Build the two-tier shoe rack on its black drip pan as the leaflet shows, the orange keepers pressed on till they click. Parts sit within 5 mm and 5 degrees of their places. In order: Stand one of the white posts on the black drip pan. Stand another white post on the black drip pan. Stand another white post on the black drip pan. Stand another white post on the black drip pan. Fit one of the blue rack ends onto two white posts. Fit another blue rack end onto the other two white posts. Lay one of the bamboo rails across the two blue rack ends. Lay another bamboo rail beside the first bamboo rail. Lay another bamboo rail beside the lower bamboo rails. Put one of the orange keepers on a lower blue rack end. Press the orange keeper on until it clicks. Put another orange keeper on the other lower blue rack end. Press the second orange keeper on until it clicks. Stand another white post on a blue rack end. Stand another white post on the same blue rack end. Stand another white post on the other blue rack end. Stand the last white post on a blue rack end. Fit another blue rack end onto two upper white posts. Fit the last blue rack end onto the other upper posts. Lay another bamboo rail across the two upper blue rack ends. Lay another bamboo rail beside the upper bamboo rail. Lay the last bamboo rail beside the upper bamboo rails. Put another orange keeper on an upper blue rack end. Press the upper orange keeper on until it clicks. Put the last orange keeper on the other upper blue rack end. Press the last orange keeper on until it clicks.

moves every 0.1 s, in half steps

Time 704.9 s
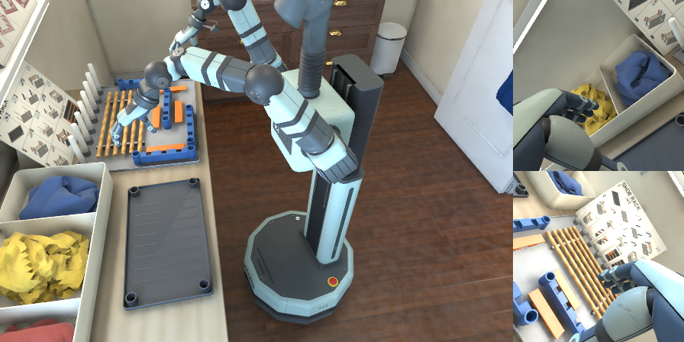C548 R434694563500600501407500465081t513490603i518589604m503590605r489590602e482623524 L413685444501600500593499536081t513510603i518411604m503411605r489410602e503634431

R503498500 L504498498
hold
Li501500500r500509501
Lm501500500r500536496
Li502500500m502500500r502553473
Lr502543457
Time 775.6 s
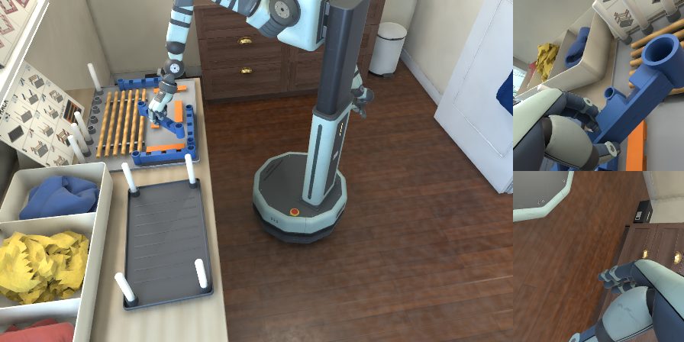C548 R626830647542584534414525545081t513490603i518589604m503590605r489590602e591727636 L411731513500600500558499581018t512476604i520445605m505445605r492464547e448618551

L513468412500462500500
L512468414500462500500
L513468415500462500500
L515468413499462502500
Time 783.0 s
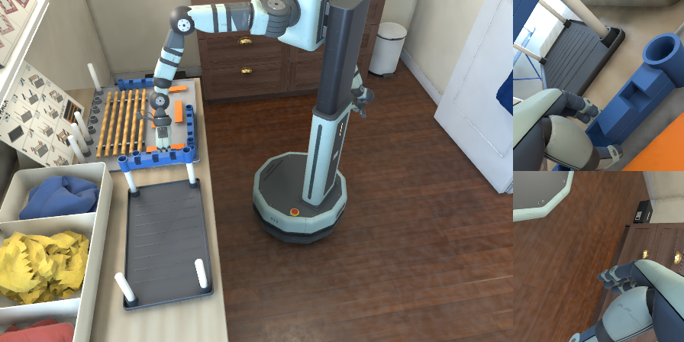C548 R626830647542584534414525545081t513490603i518589604m503590605r489590602e591727636 L413758496501600500485500599023t513480604i520444606m505444605r492466555e439651544

Lt500495499i500503499m500503499
Lt501484495i499509497m499508496r500500498
Lt503474490i498515495m499514494
Lt503472489i498516495m499515494r500500497
Lt503472489m499515494
Lr500500498
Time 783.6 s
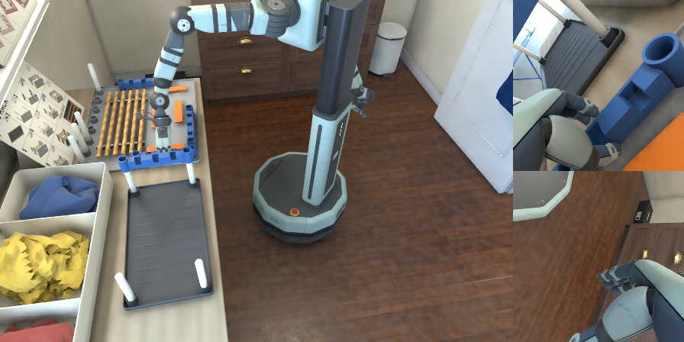C548 R626830647542584534414525545081t513490603i518589604m503590605r489590602e591727636 L413758496501600500485500599018t513477604i520447605m505447605r492466552e439651544

L502494501t503471488r500500498
L500476500r500500498
L500452497
L498432490500504500500r500499498
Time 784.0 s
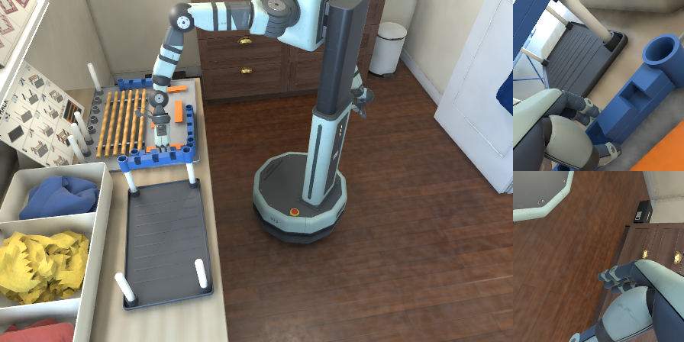C548 R626830647542584534414525545081t513490603i518589604m503590605r489590602e591727636 L413753495501600500485500599018t513477604i520447605m504447605r492466550e440647543

L494418479500506500500
L487410466499510502500e517434488
L480406455499512502500r500499498e519438490
L475406448500512500500e520446488
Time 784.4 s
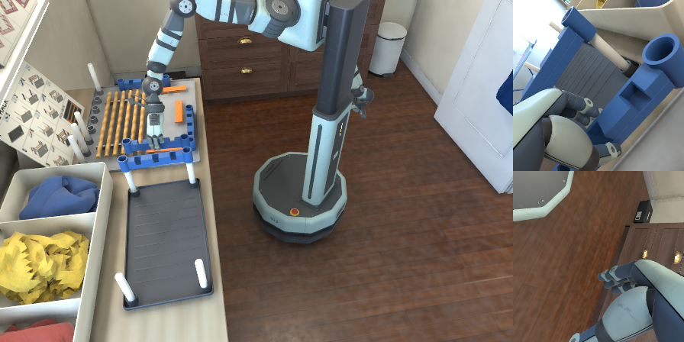C548 R626830647542584534414525545081t513490603i518589604m503590605r489590602e591727636 L410739490501600500490500600018t513477604i520447605m504447605r492465548e443633541

L472408443502512501500
L471414437502514501500
L472418433499514502500
L472424433499512502500
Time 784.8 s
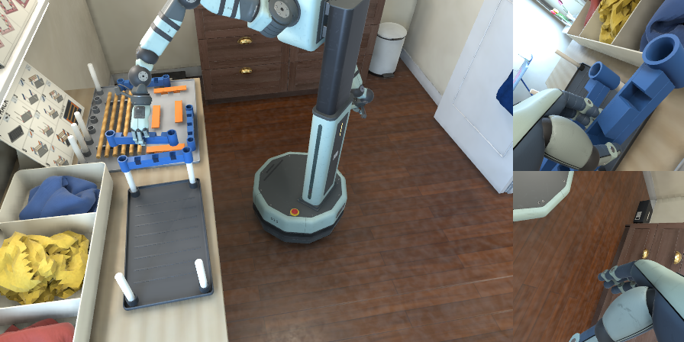C548 R626830647542584534414525545081t513490603i518589604m503590605r489590602e591727636 L403719476500600501501499600018t513477604i520447605m504447605r492464547e447625537

L471432437499510502500
L477448450500508500500
L484464463500506500500
L491482482
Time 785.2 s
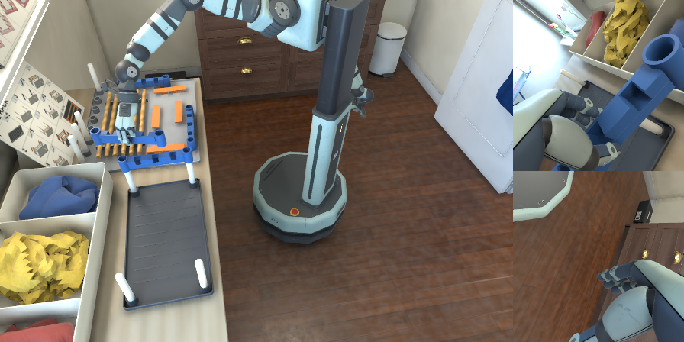C548 R626830647542584534414525545081t513490603i518589604m503590605r489590602e591727636 L398708465500600501507499600018t513477604i520447605m504447605r492464547e449625532

L499492494499502502500
hold
L503496503
hold
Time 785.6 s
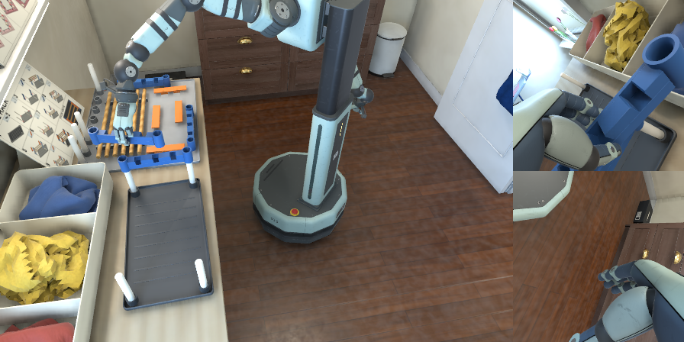C548 R626830647542584534414525545081t513490603i518589604m503590605r489590602e591727636 L398707465500600500508500600018t513477604i520447605m504447605r492464547e449625531

hold
Li497516494r500499500 B500503503
B498512513
B495524528
B491536542
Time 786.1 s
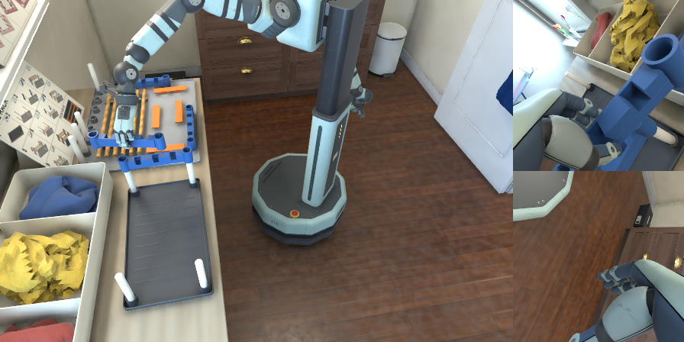C548 R622830646541585535412525541081t513490603i518589604m503590605r489590602e588727633 L401706457500600499504501600018t513477604i520447605m504447605r492463547e449625523

B489546552
B487553559
B487554562
B487552560
